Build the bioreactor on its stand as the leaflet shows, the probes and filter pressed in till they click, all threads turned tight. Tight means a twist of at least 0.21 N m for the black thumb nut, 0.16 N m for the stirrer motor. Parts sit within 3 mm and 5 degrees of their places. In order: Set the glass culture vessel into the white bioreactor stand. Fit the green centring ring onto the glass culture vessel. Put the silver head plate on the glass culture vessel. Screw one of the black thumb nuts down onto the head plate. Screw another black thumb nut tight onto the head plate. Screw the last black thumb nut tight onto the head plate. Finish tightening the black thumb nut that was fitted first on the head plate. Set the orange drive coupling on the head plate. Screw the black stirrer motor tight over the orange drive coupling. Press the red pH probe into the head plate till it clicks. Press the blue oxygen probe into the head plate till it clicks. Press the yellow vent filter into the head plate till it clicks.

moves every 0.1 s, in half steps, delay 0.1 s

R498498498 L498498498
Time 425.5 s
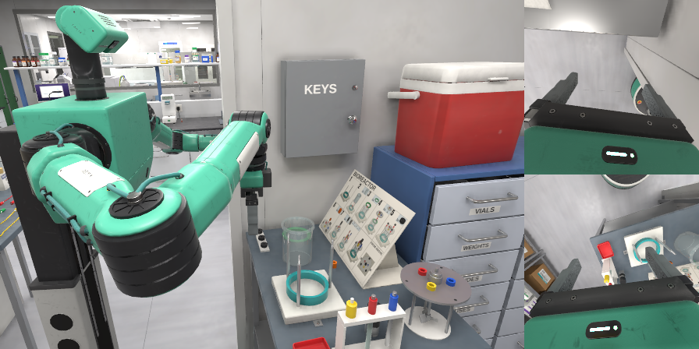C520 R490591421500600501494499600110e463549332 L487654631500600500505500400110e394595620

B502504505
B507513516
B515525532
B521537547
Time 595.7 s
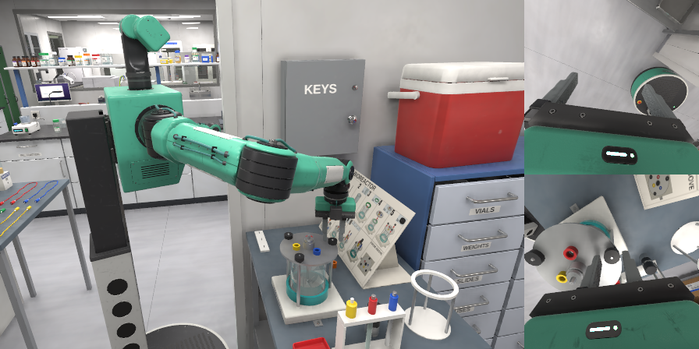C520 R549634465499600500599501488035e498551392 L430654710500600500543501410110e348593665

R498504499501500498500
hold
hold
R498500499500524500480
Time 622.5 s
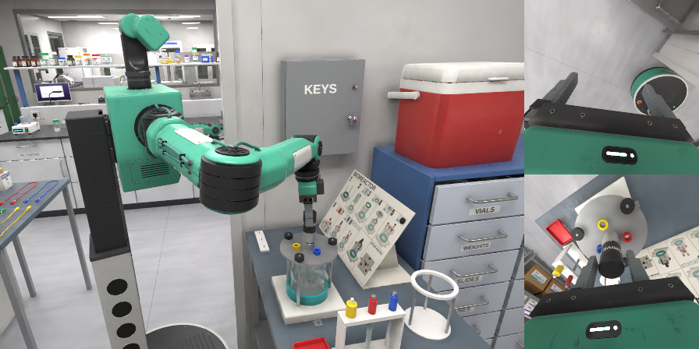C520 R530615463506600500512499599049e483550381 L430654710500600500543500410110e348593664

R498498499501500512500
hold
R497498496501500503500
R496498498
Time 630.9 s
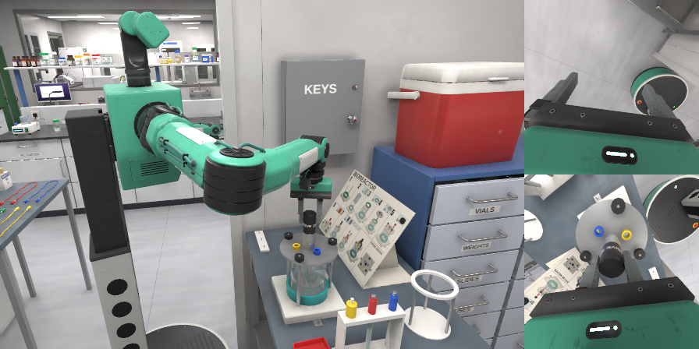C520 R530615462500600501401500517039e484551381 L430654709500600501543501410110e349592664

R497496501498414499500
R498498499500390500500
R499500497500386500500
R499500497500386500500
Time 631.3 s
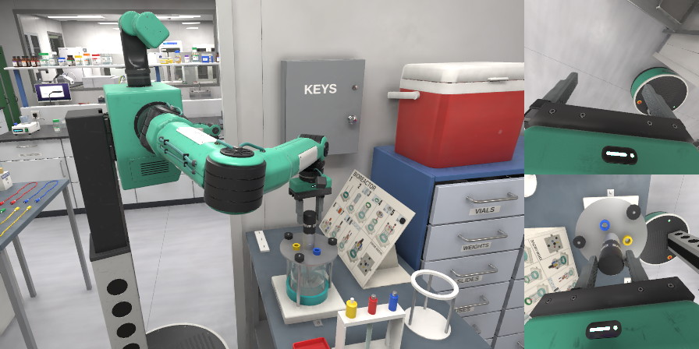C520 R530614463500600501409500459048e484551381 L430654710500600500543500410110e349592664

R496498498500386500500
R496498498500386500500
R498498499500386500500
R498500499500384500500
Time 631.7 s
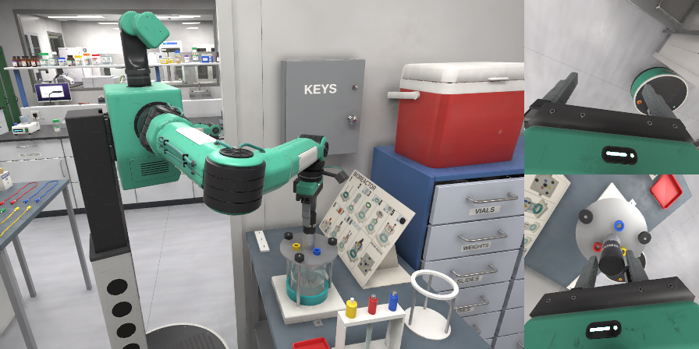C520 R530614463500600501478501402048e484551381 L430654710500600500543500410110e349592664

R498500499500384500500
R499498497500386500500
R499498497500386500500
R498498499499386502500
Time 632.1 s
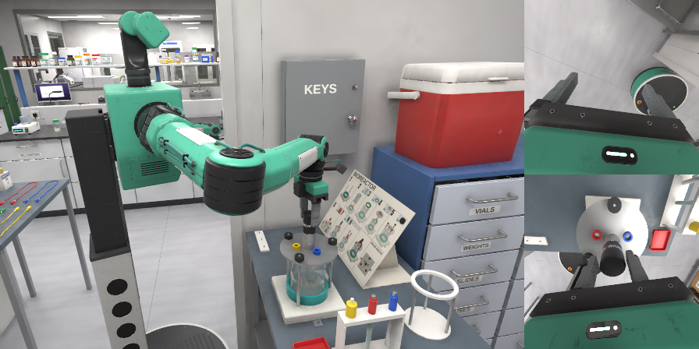C520 R530615463500600501558500418048e484551381 L430654710500600500543500410110e349592664

R498498499499386502500
R498498499500386500500
R498500499500384500500
R496500498500386500500
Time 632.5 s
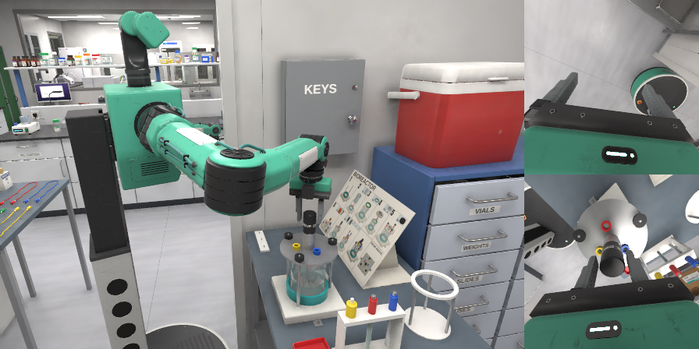C520 R530615463500600500599500487048e484551381 L430654710500600500543500410110e349592664

R496498498500386500500
R499498497500386500500e504494502 Le502502501
R499498497499386502500
R501498498500380500500
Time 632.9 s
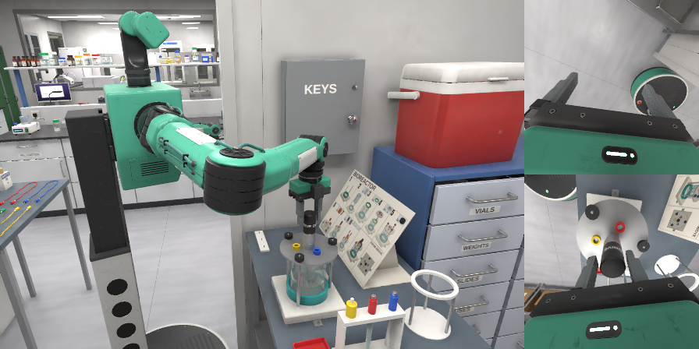C520 R530615463500600500585499553048e484551381 L430654710500600500543500410110e349592664

R496500498499388502500
R496500498500432500500
R498498499500474500500
hold
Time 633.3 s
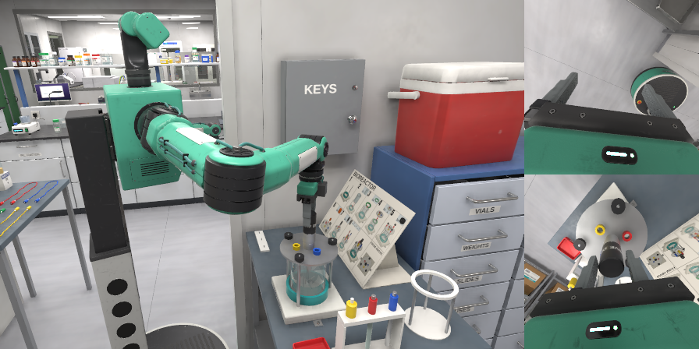C520 R530615463501600500535499594047e484550381 L430654710500600500543500410110e349592664

hold
R498498499500542500482
R498498499500584500500
R498498499501604498500
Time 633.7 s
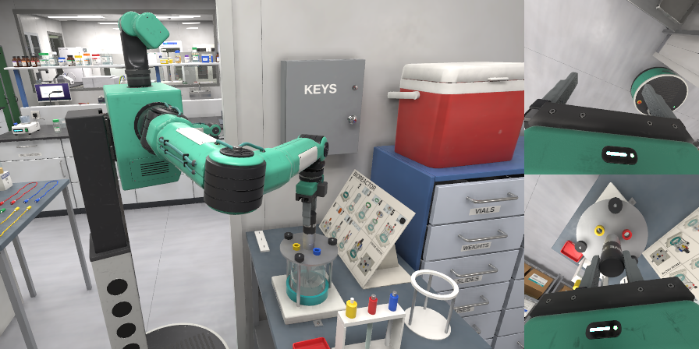C520 R530614462500600500552500585038e484551381 L430654710500600500543501410110e349592664

R498498499501606498500
R498498499501604498492
R498498499501604498500
R496498498501604498500
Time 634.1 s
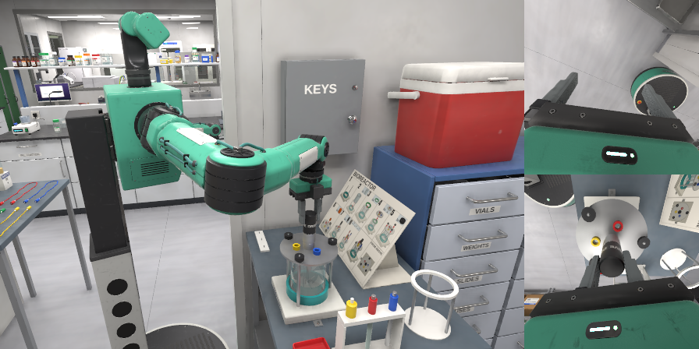C520 R530615463500600500596500526037e484551381 L430654710500600500543500410110e349592664

R496498498501604498500
R496498498501604498500
R496498498501606498500
R496498500499606497500
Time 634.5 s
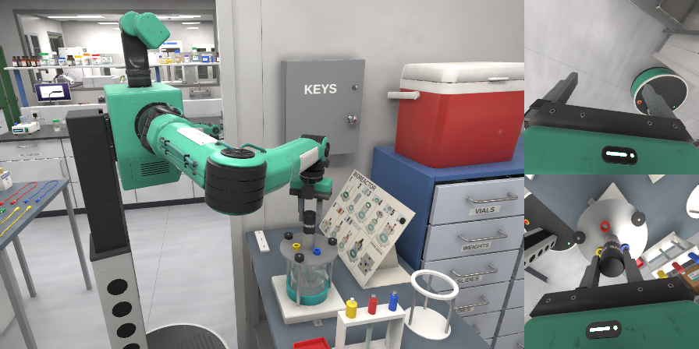C520 R530615463500600501583501445037e484551381 L430654710500600500543501410110e348592664

R496498500499604497500
R494498499499604497500
R494498499499600497500
R494498499498576499500
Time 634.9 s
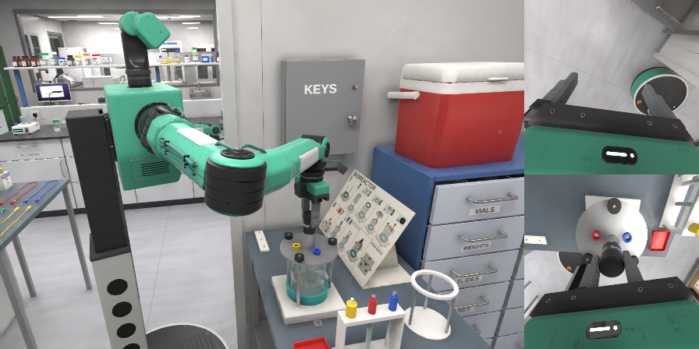C520 R531615462500600501532501405037e484551381 L430654710500600501543501410110e348592664

R493498501500550500500
R493498501500536500500
R493498501500532500500
R493498501500532500500
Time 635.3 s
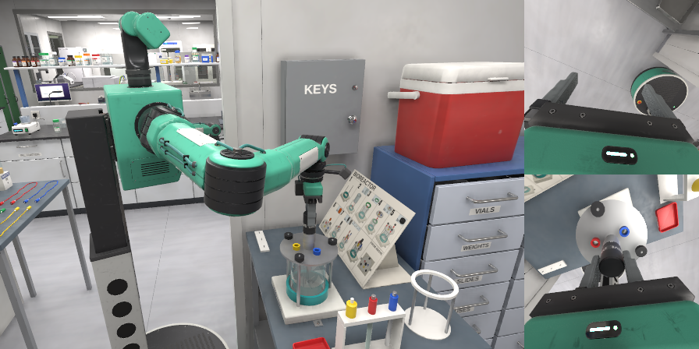C520 R531615462500600501495501400037e484551381 L430654710500600501543501410110e348592664

R493498501500532500500
R493498501500532500500
R495498502500532500500
R495498502500534500500
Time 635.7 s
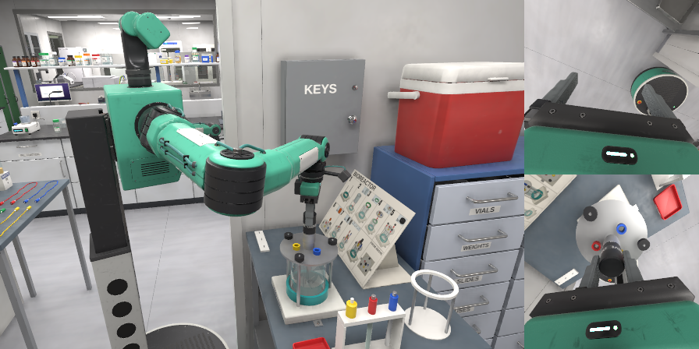C520 R531615462500600501469501405037e484551381 L430654709500600501543501410110e348592664

R495498502500532500500
R497498501500498500500
hold
hold
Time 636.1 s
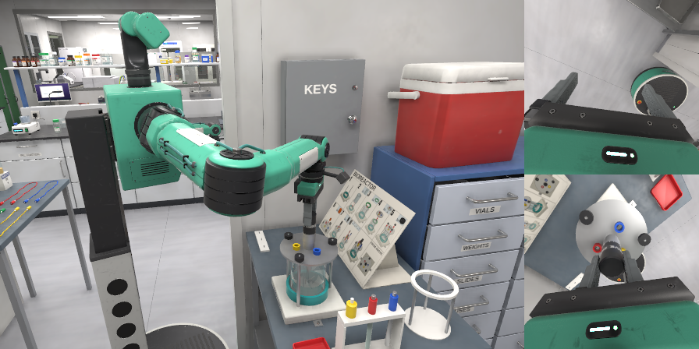C520 R530615462500600501463501407037e484551381 L430654710500600501543501410110e348592664

hold
hold
R498498499500510500500
R498498499500520500500
R498498499500518500500
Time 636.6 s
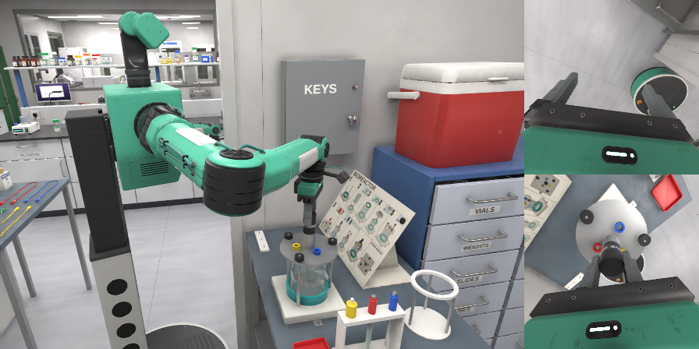C520 R530615462500600501458501409037e484551381 L430654710500600500543501410110e349592664

hold
hold
R498498499500502500510
hold
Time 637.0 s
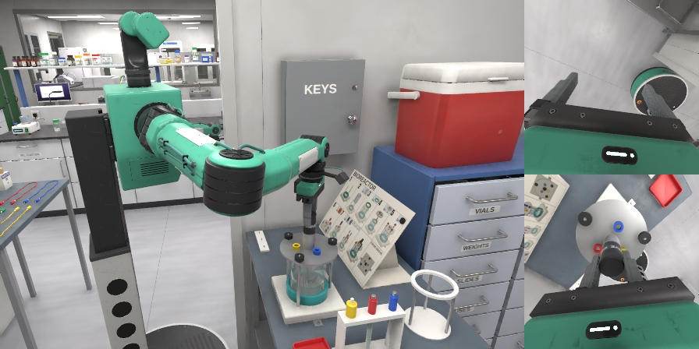C520 R530615462500600501455501411047e484551381 L430654710500600500543501410110e349592664

hold
hold
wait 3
R498478499e502514501 Le501510503
R499458497
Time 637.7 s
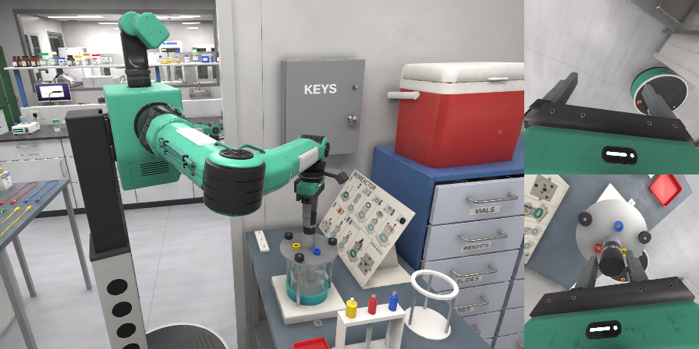C520 R530614462500600501455501411047e484552381 L430654710500600500543501410110e348593664

R504442488500498500500
R512438477500494500500
R527458451500490500500
R541484429500488500487
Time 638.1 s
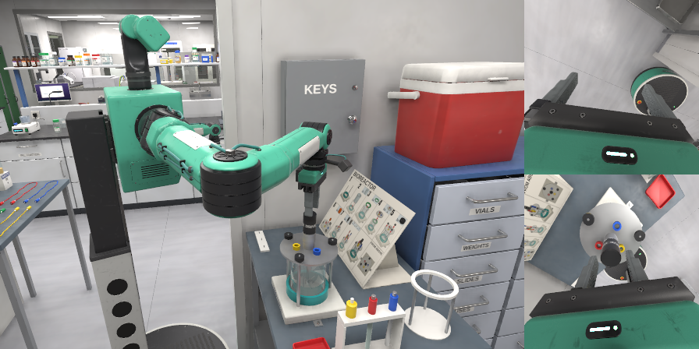C520 R532604460500600501457501410047e482551380 L430654710500600500543500410110e348593665

R545514415499486502500
R548536415500486500500
R547548416498486499500
R545552420498486499500
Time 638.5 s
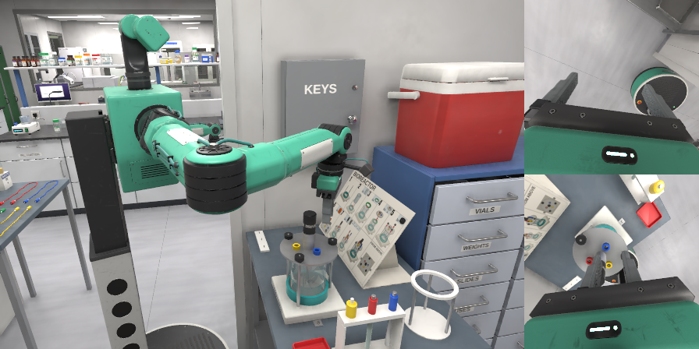C520 R543607442500600501466501406034e475547377 L430654710500600500543500410110e348594665

R543556423498486499500
R543560423500484500500
R543560425500484500500
R543560425499486497500
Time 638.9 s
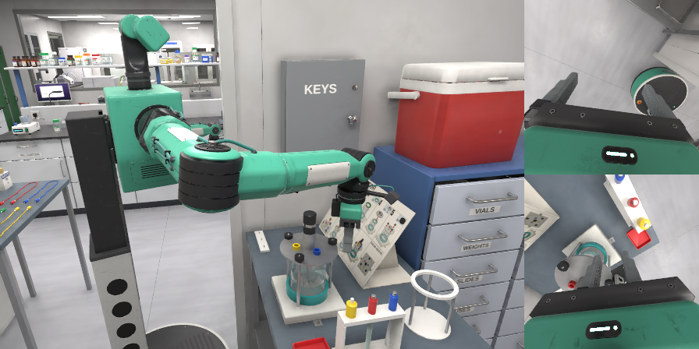C520 R551618428499600500476500403034e475547376 L430654710500600500543500410110e348594665

R539556432499486497500
R531550442498488499500
R523538458500492500500
R514526474501494498500
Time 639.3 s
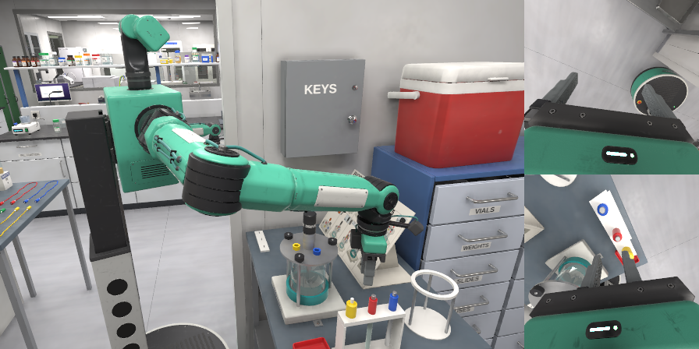C520 R559630414500600500485500401034e477549378 L430654709500600501543501410110e348593665

R507512488
R499502497
R497498501498500499500
hold
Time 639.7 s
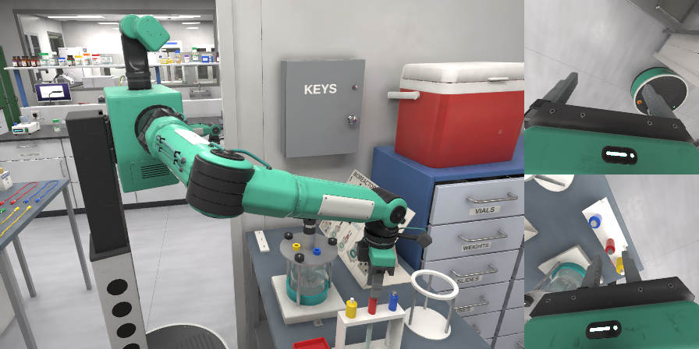C520 R562634411500600500488500401034e478550378 L430654710500600501543501410110e348593665

hold
R502512501
R506526501
R506538501
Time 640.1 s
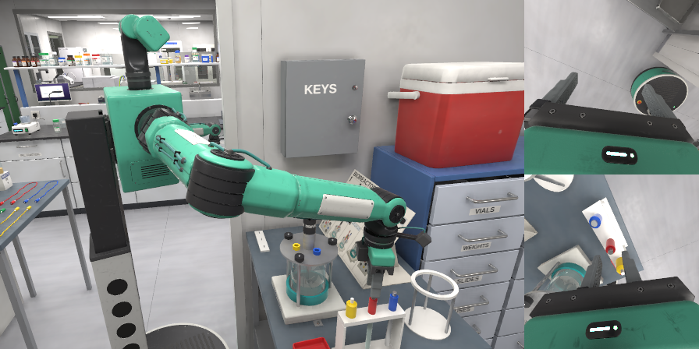C520 R562634411500600500488500401034e479551378 L430654710500600501543501410110e348593665

R502540501
R498534499
R498524499
R497514501
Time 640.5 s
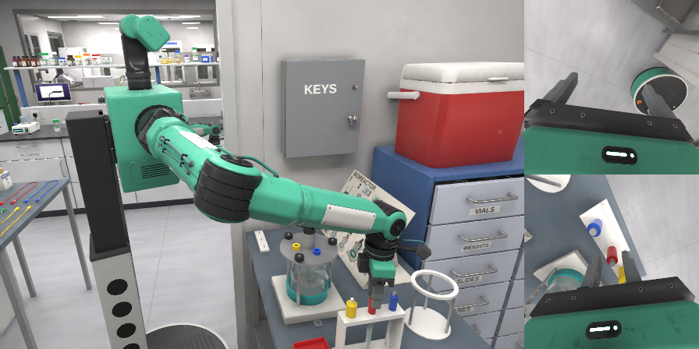C520 R563643411500600500488500401034e482554380 L430654710500600500543501410110e348593665

hold
hold
R498498499500500500466
hold
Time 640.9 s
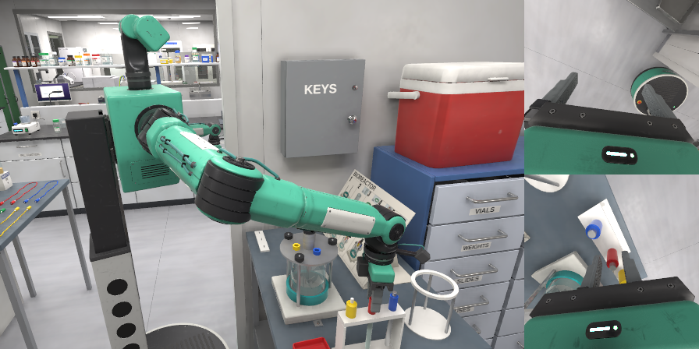C520 R563644411500600500488500401034e482554380 L430654710500600501543501410110e348593665

hold
hold
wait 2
R498476499
R497450501
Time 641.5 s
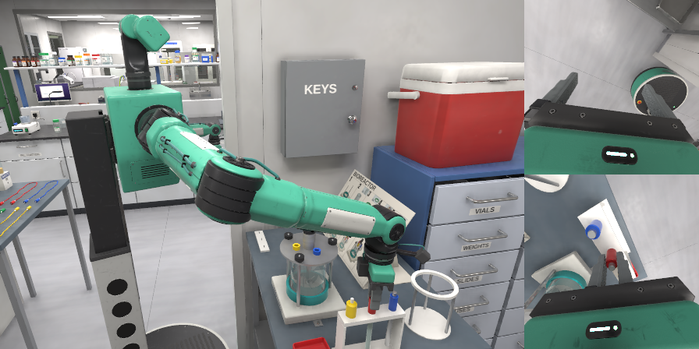C520 R563644411500600500488500401017e482554380 L430654710500600501543501410110e348593665

R497420501
R497400501
R498386499
R497388501
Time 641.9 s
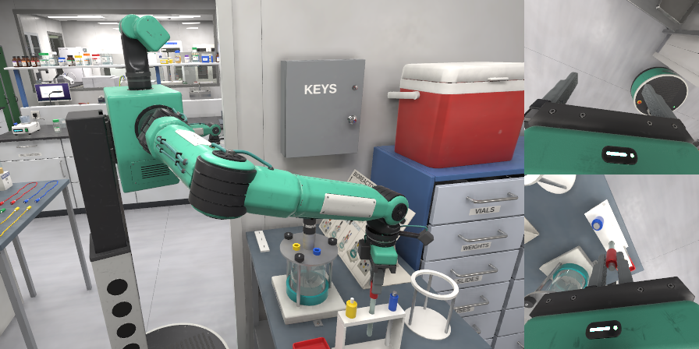C520 R563630411500600500488500401017e479550378 L430654709500600501543501410110e348593665

R492402511502488501500
R485418524502476501500
R478434541500466500500
R475446555500464500500
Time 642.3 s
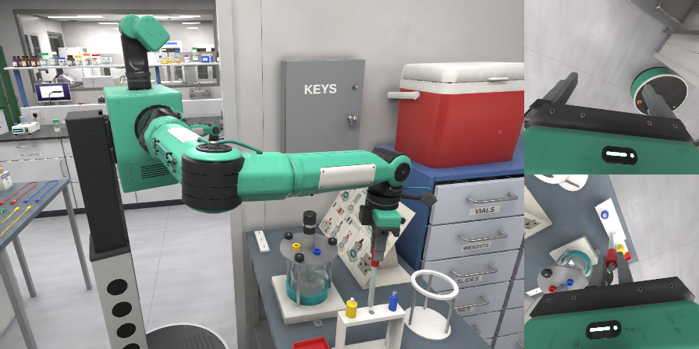C520 R562610414500600500496500400017e476547377 L430654710500600501543501410110e348593665

R473458567499462502500
R475466573502462501500
R478470575502460501500
R478474575500460500500
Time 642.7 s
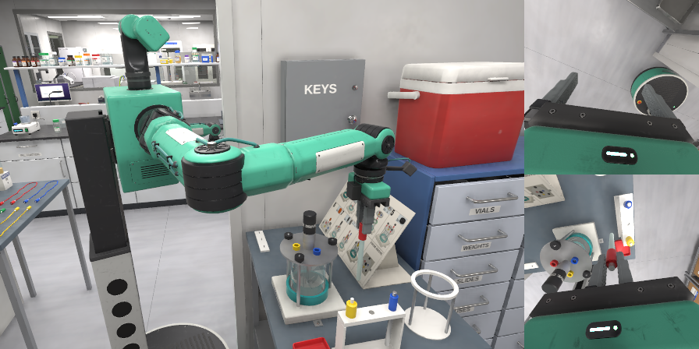C520 R556599429500600500527500404017e478548378 L430654710500600501543501410110e348593665

R479476577500462500500
R476480578500462500500
R475482580502462501500e538514523 Le503504499
R472486578502462501500
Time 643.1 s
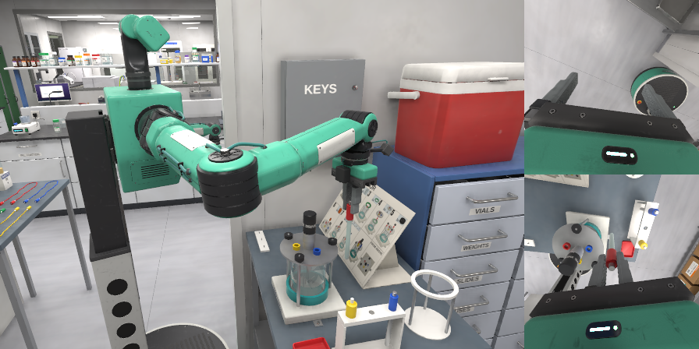C520 R552595445501600500553499415017e485552382 L430654710500600501543501410110e348594665

R470486577500462500500
R463492573499462502500
R458494570500462500500
R452498565502462501500
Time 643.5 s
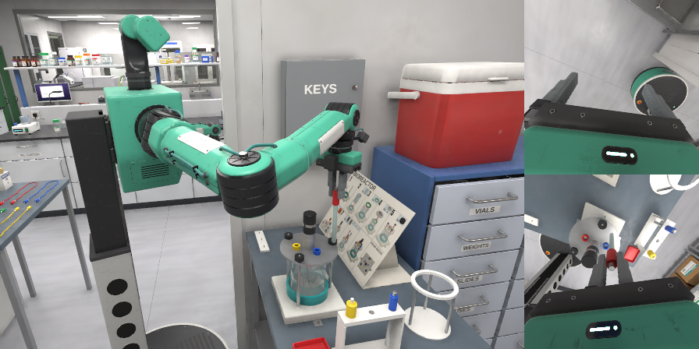C520 R545593461500600499574499433017e492555387 L430654710500600500543501410110e348594664

R447502556502464501500
R448506542500468500500
R458510527500476500500
R472510514502484501500
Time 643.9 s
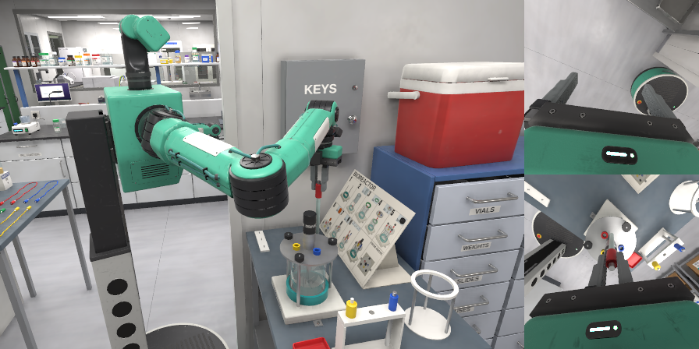C520 R535594472501600499589499454017e495556389 L430654710500600500543500410110e348594664

R486506504502492501500
hold
hold
hold
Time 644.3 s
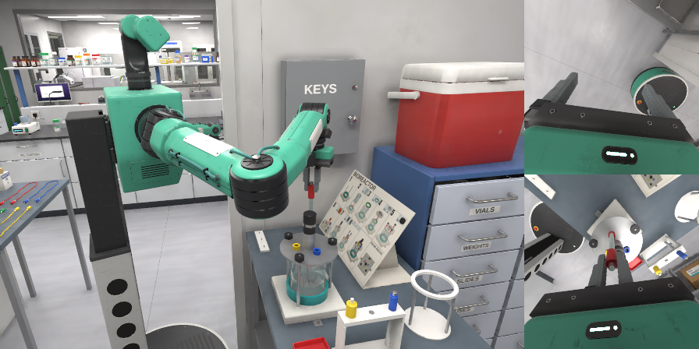C520 R533595473500600500591500458017e495556389 L430654710500600500543501410110e348594664

hold
R494506494
R493514492
R493520492
R496526495
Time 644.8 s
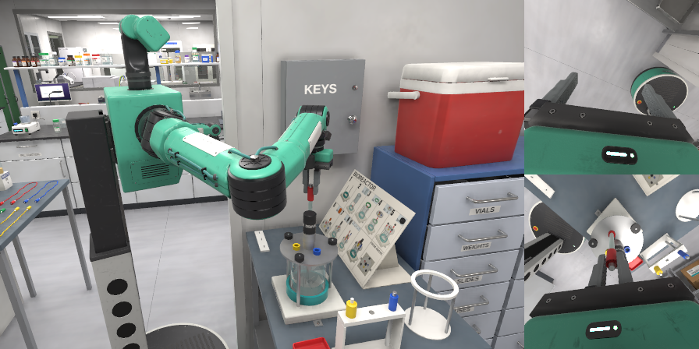C520 R532598472501600500591500458017e493556388 L430654710500600500543500410110e348594664

R497542496
R498556499
R498568499
R497574496500500500500
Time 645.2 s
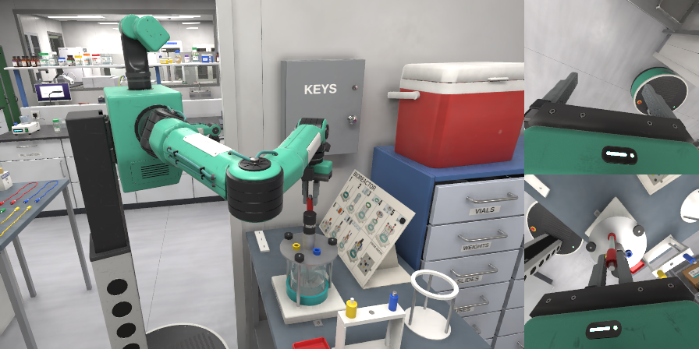C520 R532607472500600500591500458017e493557388 L430654710500600500543500410110e348594664

R497576496
R496578498e504510505
R496576498
R496562498
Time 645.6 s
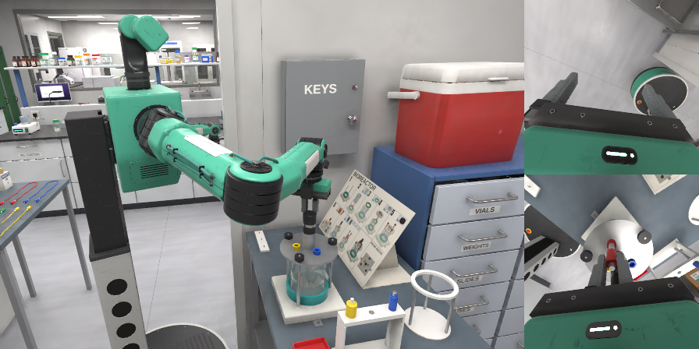C520 R532622472501600500591499458018e492560388 L429654710500600500543500410110e348594664

R496548498
R496538498
R496524498
hold
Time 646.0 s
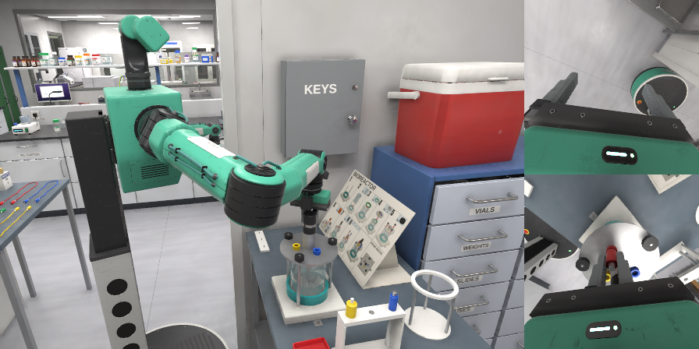C520 R532628472501600500591499458018e493561388 L429654710500600500543500410110e348594664

R496508498
R496500498
hold
R496498498
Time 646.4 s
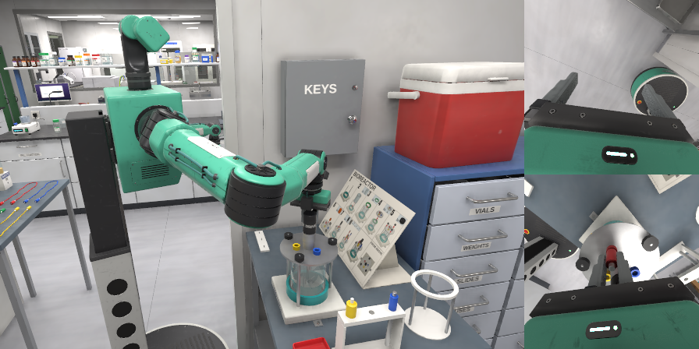C520 R532628472501600500591500458018e493561388 L430654710500600500543500410110e348594665

hold
hold
hold
hold
R496496498
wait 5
R498498499500500500500
hold
hold
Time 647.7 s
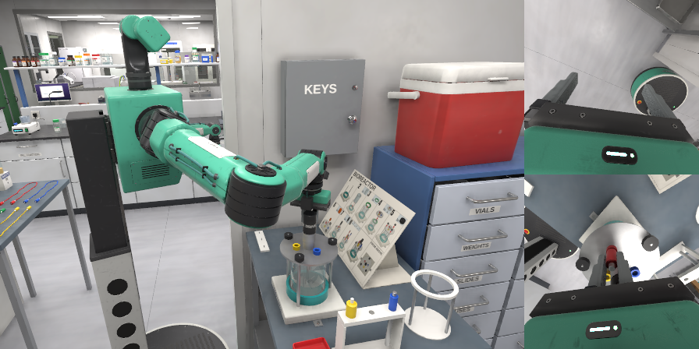C520 R532628472501600500591500458018e492561388 L430654710500600500543501410110e348594665

hold
R496498498500500500512
hold
hold
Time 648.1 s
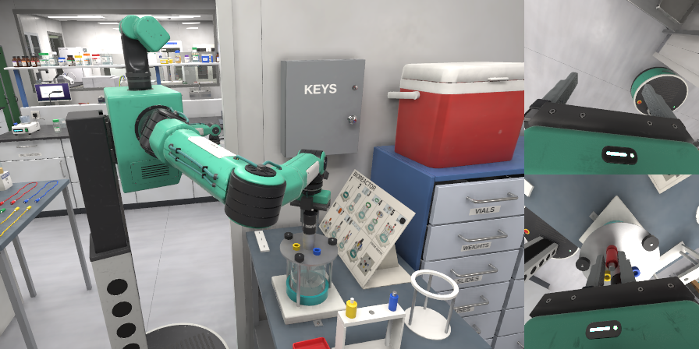C520 R532627472501600500591500458030e492561388 L430654710500600500543501410110e348594665

hold
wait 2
R498476499
R501452498500502500500
R511434497500510500500
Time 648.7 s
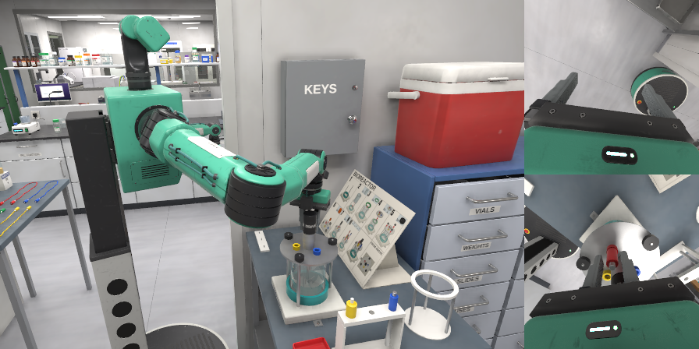C520 R532626472501600500591500458030e492560388 L430654710500600500543500410110e348594665

R526432494500522500500
R546446482500530500500
R561468467499536502504
R565492451500538500500
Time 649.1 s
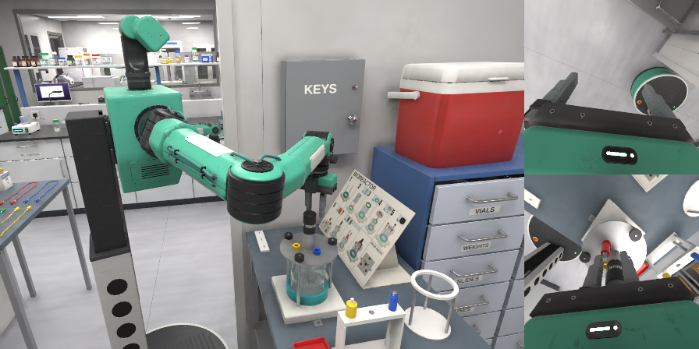C520 R539612470500600500583500444030e493558388 L430654710500600500543500410110e348594665

R560510439500540500500
R550522432500540500500
R547528430499538497500
R543532428499538497500
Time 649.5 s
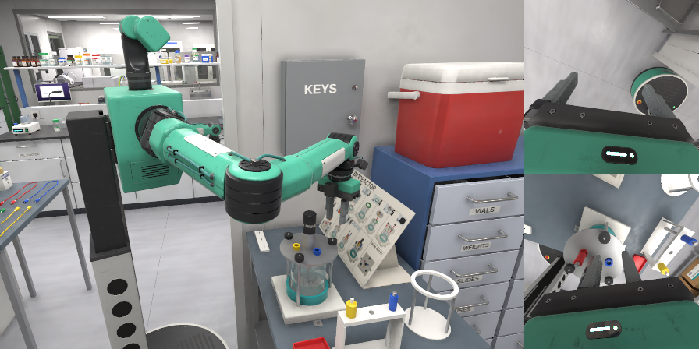C520 R551615457499600500563501422034e490557386 L430654710500600500543500410110e348594665

R541532429500538500500
R539532428500540500500
R539532428498540499500
R538530425499538497500
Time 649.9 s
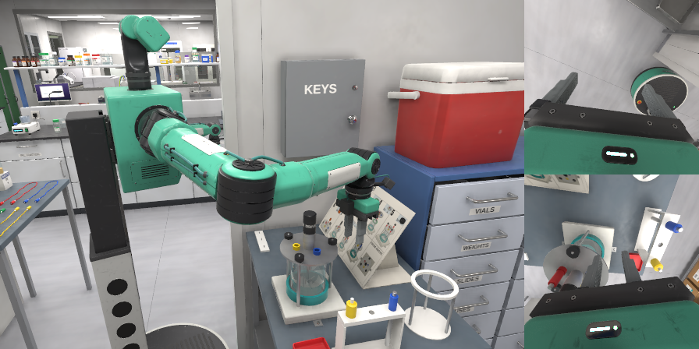C520 R561622443499600500538500408034e488557384 L430654710500600500543500410110e348594665

R536528424499538497500
R536528424499540497500
R535526426500538500500
R533524429500536500500
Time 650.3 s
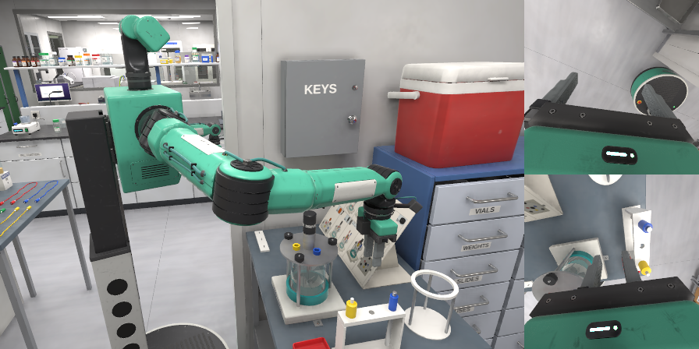C520 R568628429500600500514500401034e487557384 L430654710500600500543500410110e348594665

R531520437498532499500
R523516453498524499500
R512512470498516499500
R504506484
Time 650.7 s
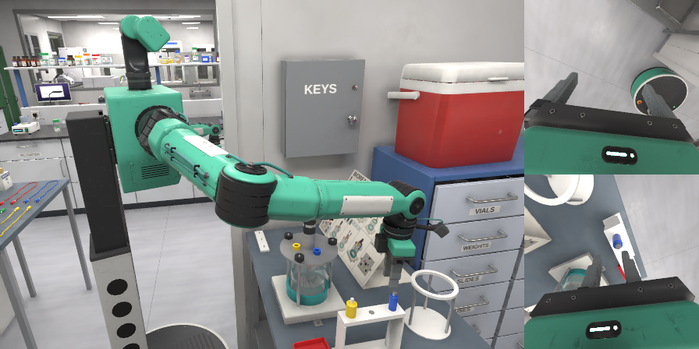C520 R575633416499600500492500400034e489559385 L430654709500600501543501410110e348594665

hold
R498498499501500498500
hold
hold
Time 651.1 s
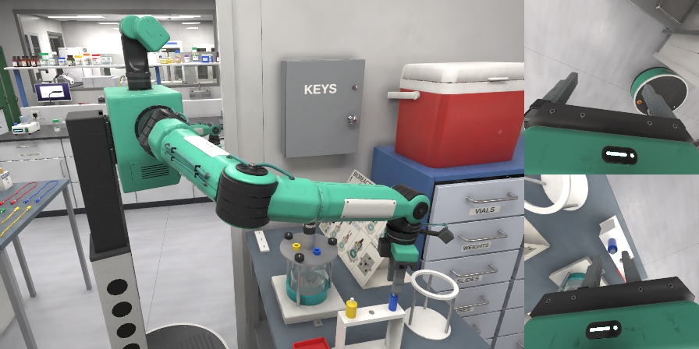C520 R575634414500600500488500401034e489559385 L430654710500600500543501410110e348594665

R501510498
R505526496
R504538497
R501540498e515508510
